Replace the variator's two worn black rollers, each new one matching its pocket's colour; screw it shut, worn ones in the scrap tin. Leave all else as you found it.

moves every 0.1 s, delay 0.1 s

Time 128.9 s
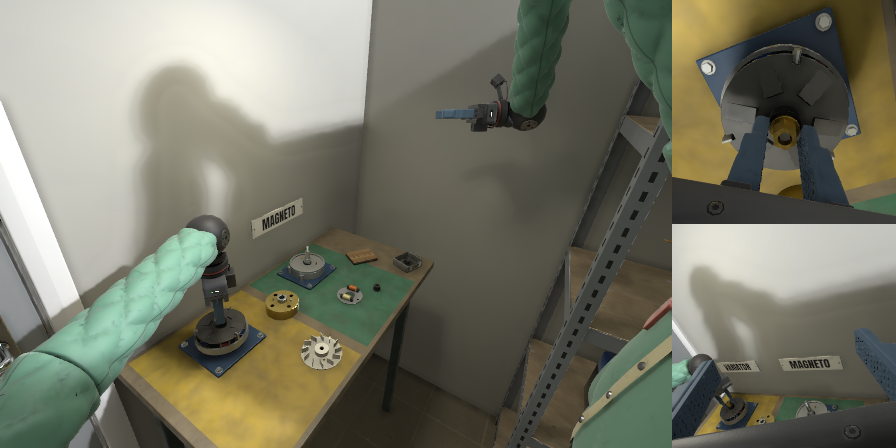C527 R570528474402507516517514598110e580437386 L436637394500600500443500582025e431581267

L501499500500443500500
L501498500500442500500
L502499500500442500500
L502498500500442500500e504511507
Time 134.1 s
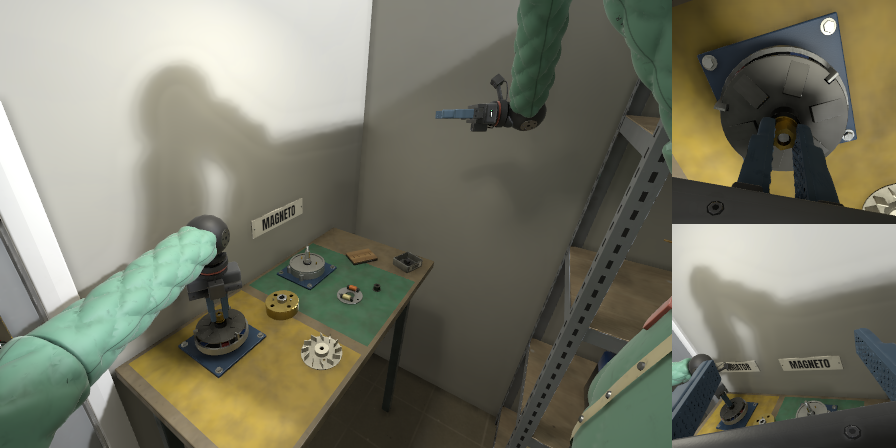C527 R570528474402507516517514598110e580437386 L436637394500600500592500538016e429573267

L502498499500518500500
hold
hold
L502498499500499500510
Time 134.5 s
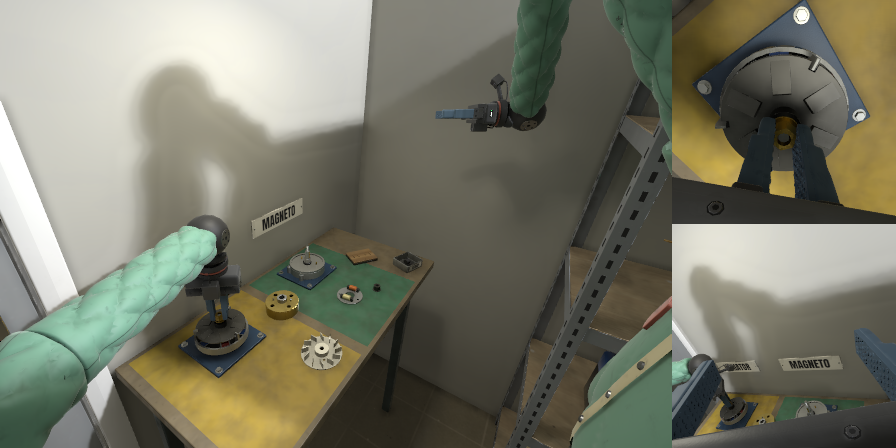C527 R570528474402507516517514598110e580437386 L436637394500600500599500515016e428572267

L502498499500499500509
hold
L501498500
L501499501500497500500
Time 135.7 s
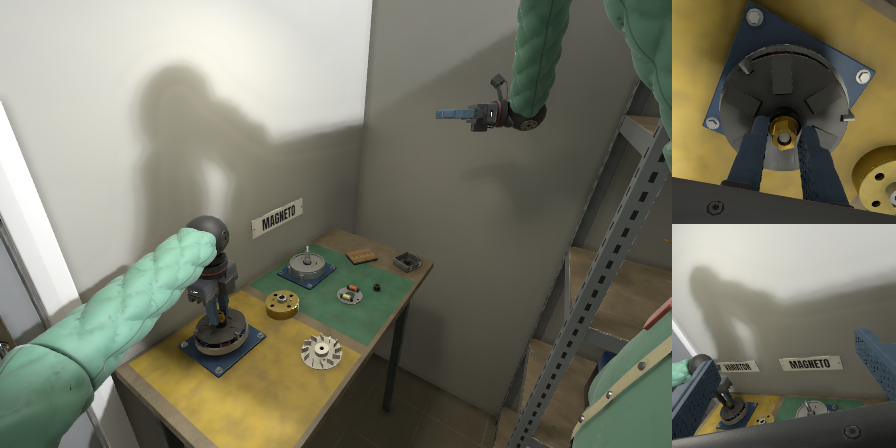C527 R570528474402507516517514598110e580437386 L436638394500600500524500597025e429576267

L502498500499443500500
L502498500499443500500e504511508
L502499500500442500500
L501499500500442500500
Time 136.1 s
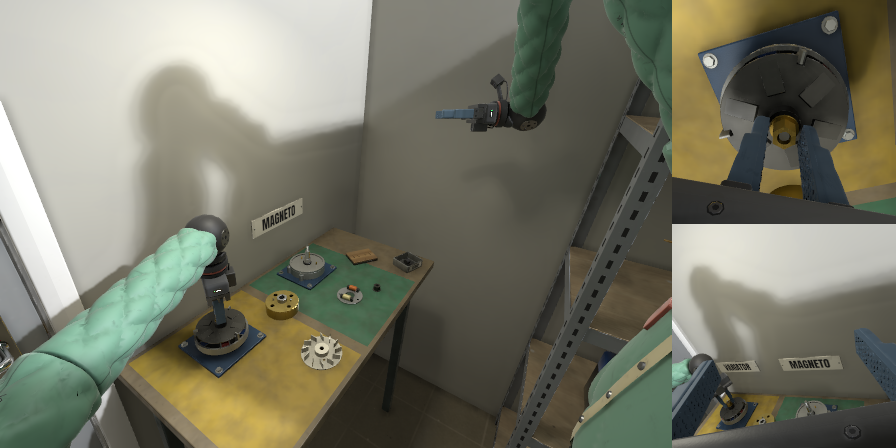C527 R570528474402507516517514598110e580437386 L436637394500600500445500583025e430580267

L502499500500442500500e504511506
L501497500500441501500
L501498500500443501500
L502499500500444500500
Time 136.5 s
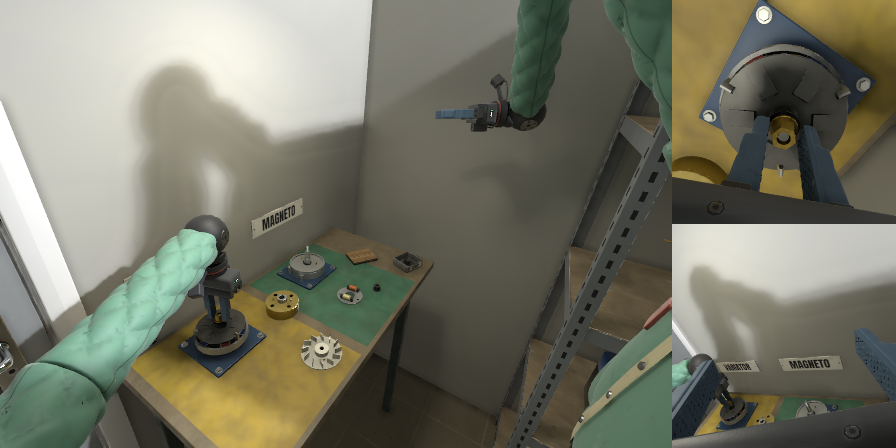C527 R570528474402507516517514598110e580437386 L436637394500600500401500515025e431584267

L502499500500442500500e505512507
L501499499500442500500
L501497500500443500500
L501498500500443500500
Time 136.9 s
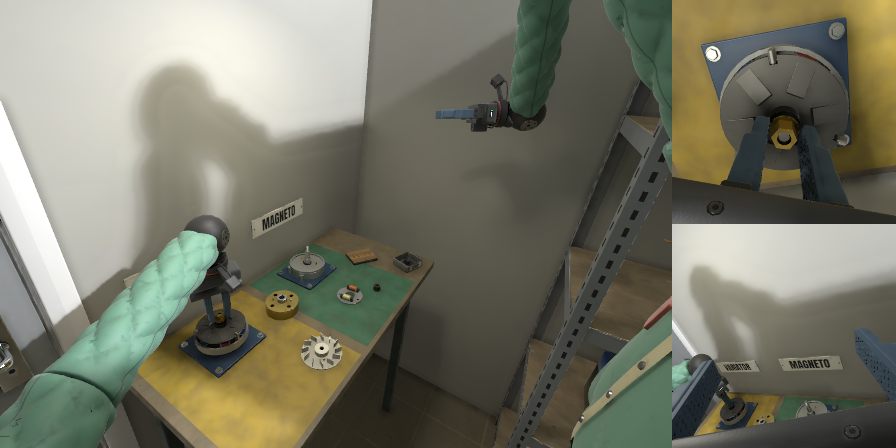C527 R570528474402507516517514598110e580437386 L436637394500600500422500437025e433589267

L501499500500442500500e506514507
L502499500500441500500
L502498500500443500500
L502498500500443500500e508516508
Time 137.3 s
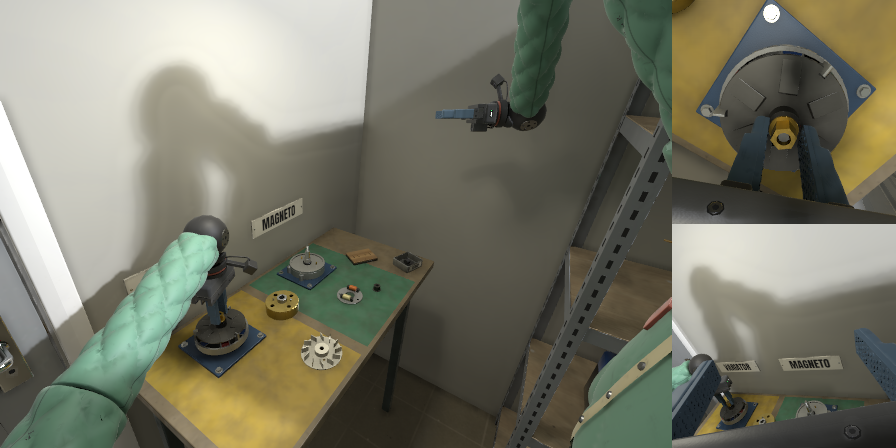C527 R570528474402507516517514598110e580437386 L436637394500600500494500400025e435595268

L501499499500447500500
L501498500500455500500
L501498500500473501500
L502498500500489501500
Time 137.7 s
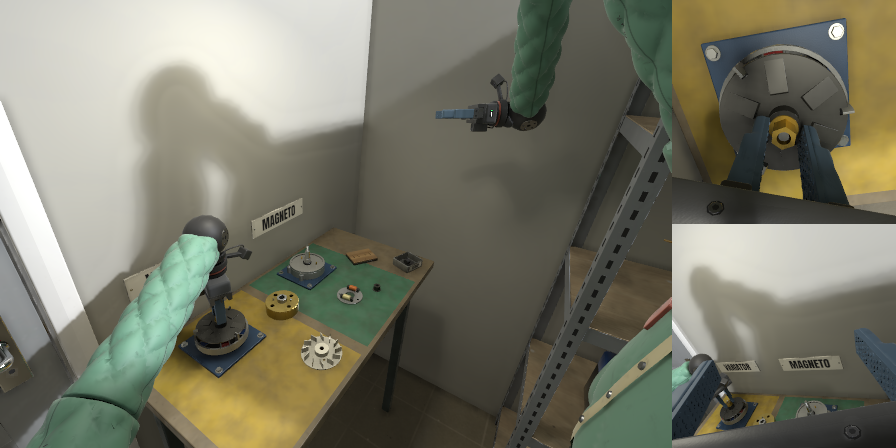C527 R570528474402507516517514598110e580437386 L436637394500600500560500420025e438601268

L502499500
hold
L501498500500501500475
hold
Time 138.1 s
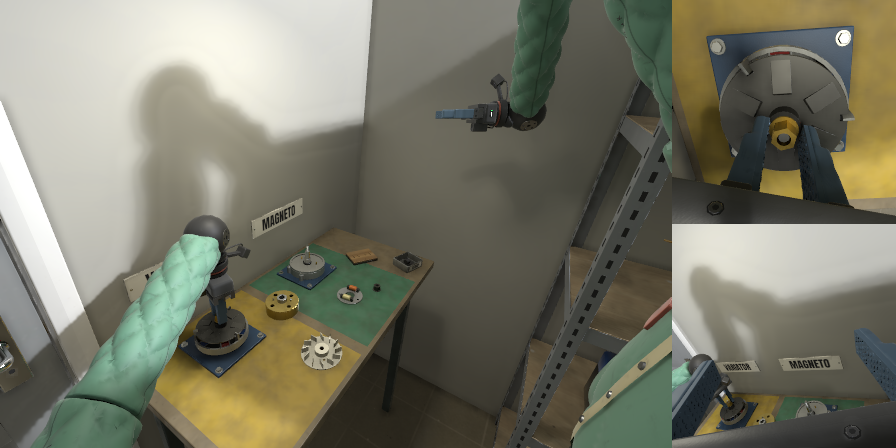C527 R570528474402507516517514598110e580437386 L436637394500600500563500423025e438602269

L501498500500500500500
hold
L502498500500503500500
L502498500500518500500e498494505
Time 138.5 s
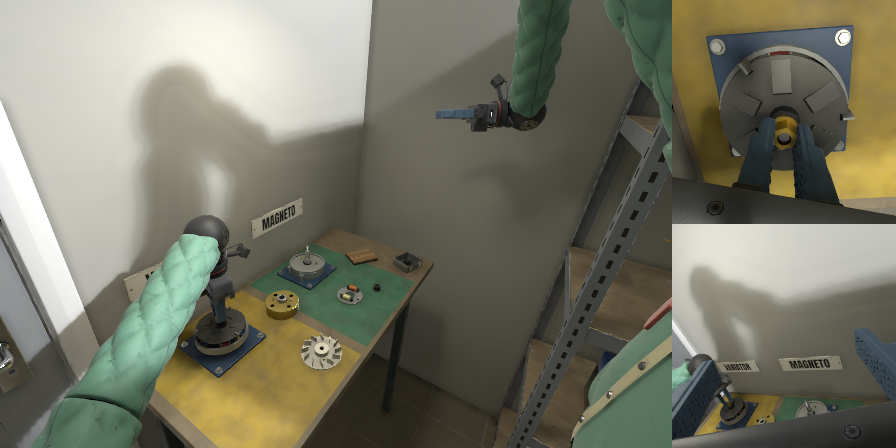C527 R570528474402507516517514598110e580437386 L436637394500600500563500422016e438602269

L502498500500536500500
L501499500500548500500
L501499500500555500500e494485504
L501499500500558500500
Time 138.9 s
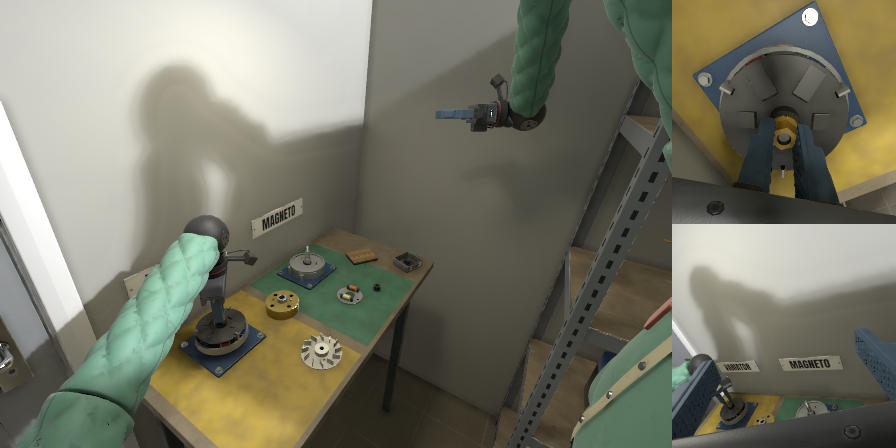C527 R570528474402507516517514598110e580437386 L436637394500600500514500401016e437598268

L501498500500558500500
L501498500500558500500
L502498500500558500500e496487505
L502498500500557501500
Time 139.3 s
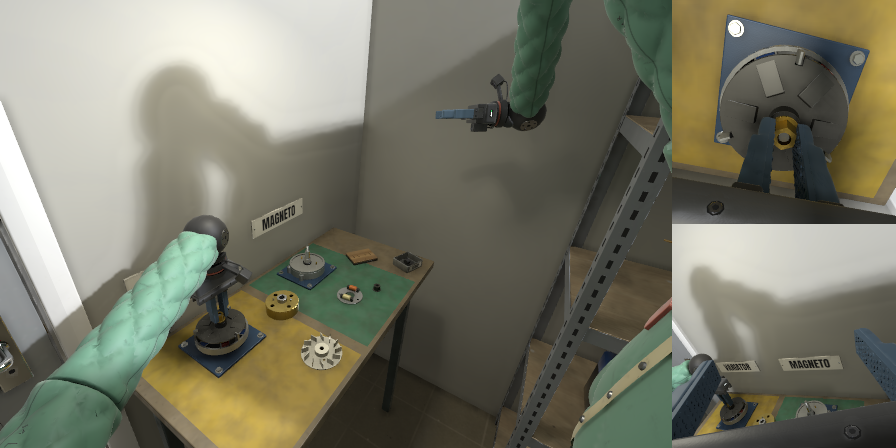C527 R570528474402507516517514598110e580437386 L436637394500600500437500423016e434592267

L502499500500559501500
L501499500500558500500
L501499500500558500500e497489506
L501499500500558500500
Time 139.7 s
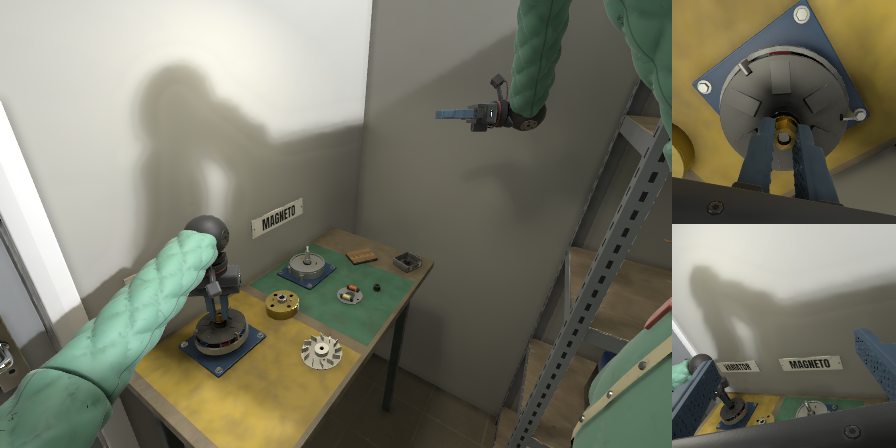C527 R570528474402507516517514598110e580437387 L436638394500600500400500495016e432587267

L501499500500558500500
L501499500500557500500
L502499500500559500500e498491507
L502499500500558500500
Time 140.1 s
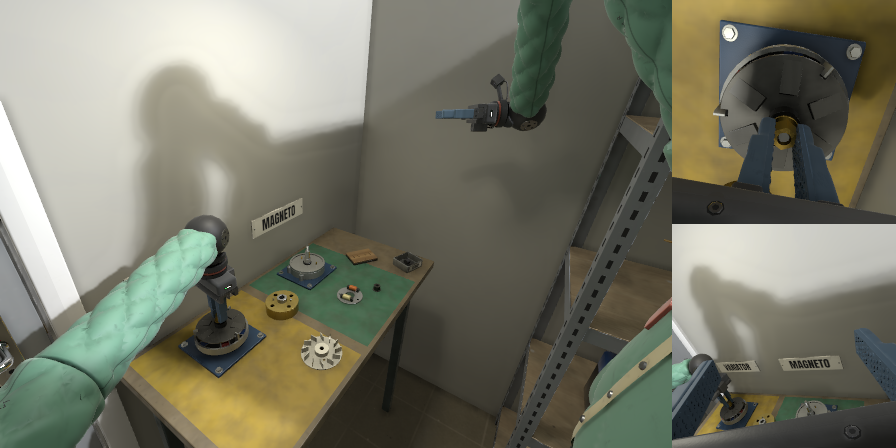C527 R570528474402507516517514598110e580437386 L436638394500600500429500570016e431582267

L502498500500558500500
L501498500500558500500e499493507
L501498500500558500500
L501498500500557500500
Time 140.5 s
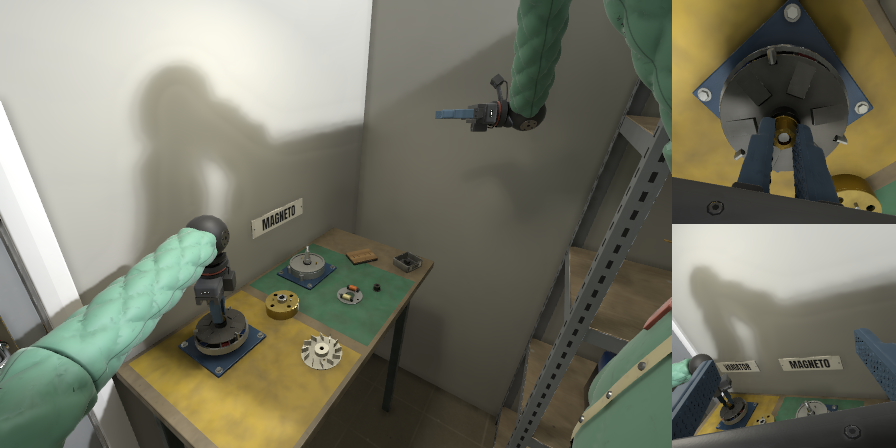C527 R570528474402507516517514598110e580437386 L436638394500600500504500600016e430578267

L501499500500558500500e499492506
L501499500500558500500
L501499500500558500500
L501499500500554500500
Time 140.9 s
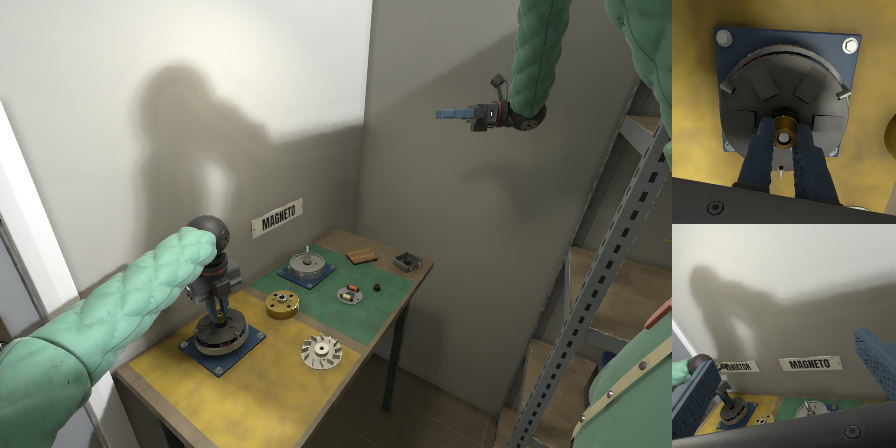C527 R570528474402507516517514598110e580437386 L436638394500600500577500564016e429574268

L501499500500546500500
L501498500500529500500
hold
hold
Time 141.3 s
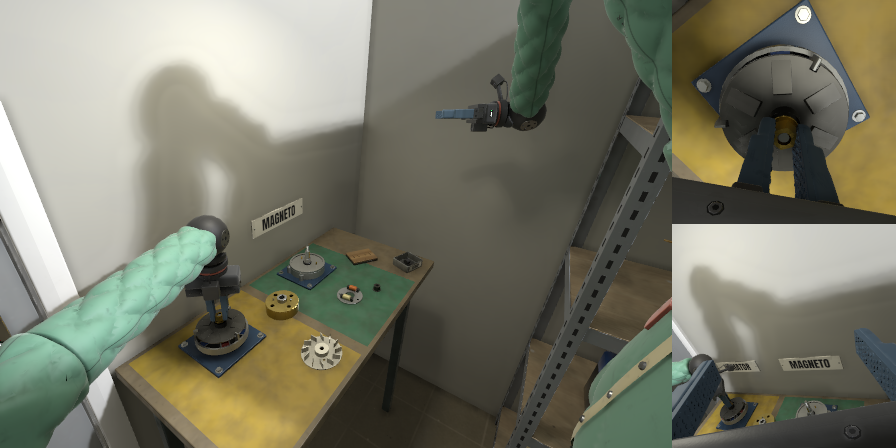C527 R570528474402507516517514598110e580437386 L436638394500600500599500515016e428572268

hold
L501498500500500500510
L501498500500500500509
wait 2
L502499500
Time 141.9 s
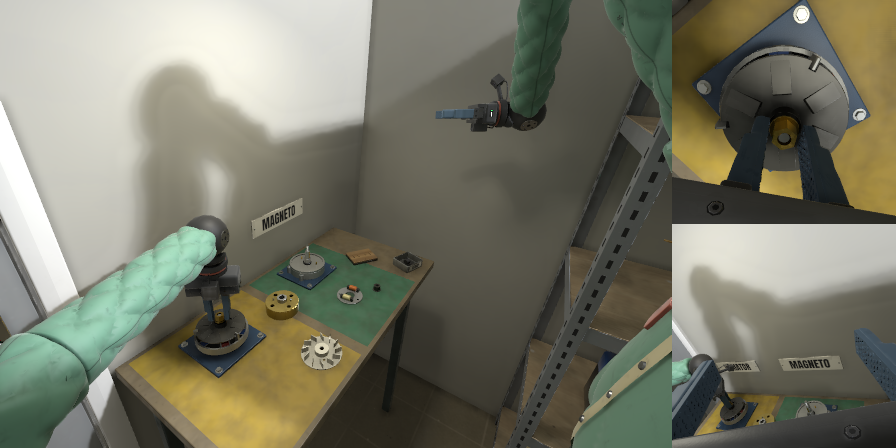C527 R570528474402507516517514598110e580437386 L435638394500600500599500515025e428572268

hold
L502498500500490500500e501501507
L502498500500472500500
L501498500500457500500
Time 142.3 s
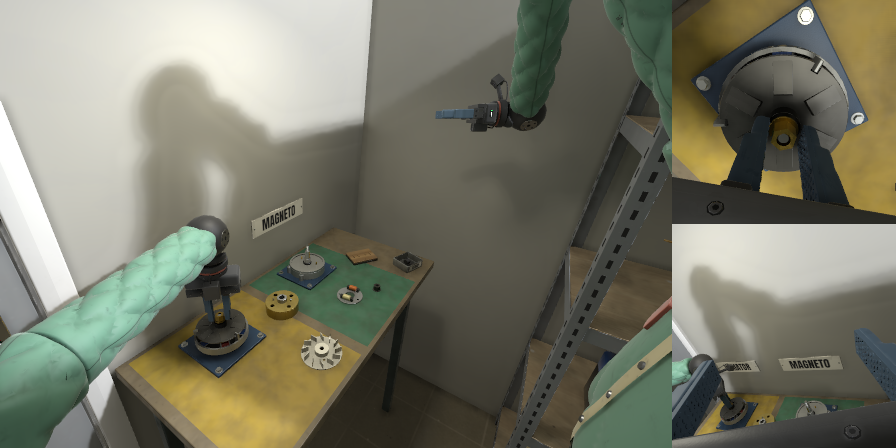C527 R570528474402507516517514598110e580437386 L436638394500600500597500525025e428572268

L501499499500448500500
L501498499500443501500e503509507
L502498500500442501500
L502498500500443500500
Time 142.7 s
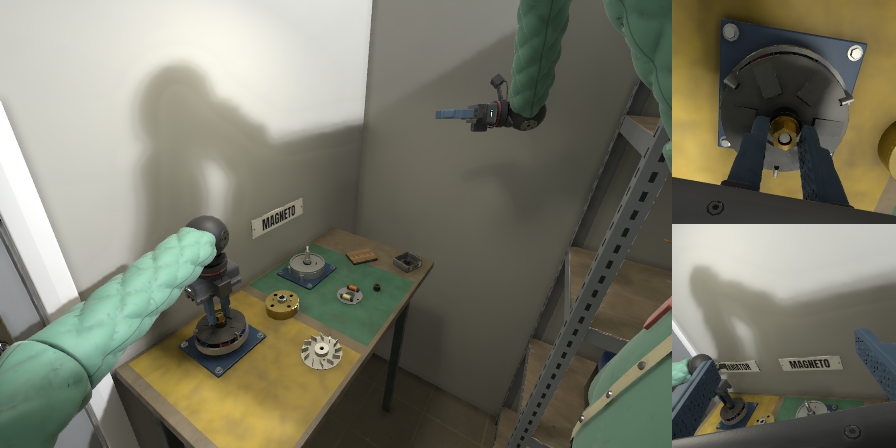C527 R570528474402507516517514598110e580437386 L436638394500600500553500585025e429575267

L502499500500443500500e503510506
L501498500500443500500
L501498500500442500500
L501499500500441500500
